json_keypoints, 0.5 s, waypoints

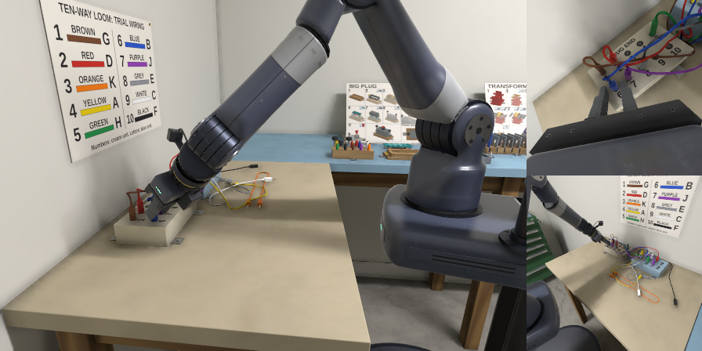R 607 273 73, 70 -13 -70, -19 -98 -1, 24. Base. Camera 193 771 349, 33 -89 -32, -94 -35 -1
{"arm": {"points": [523.6, 288.7, 157.4, 611.5, 294.6, 73.0, 603.1, 251.6, 72.6]}, "base": [0.0, 0.0, 0.000]}

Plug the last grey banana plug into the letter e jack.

{"arm": {"points": [495.0, 256.1, 214.6, 581.9, 260.8, 129.0, 578.2, 217.5, 134.1]}, "base": [-0.1, 0.0, 0.000]}
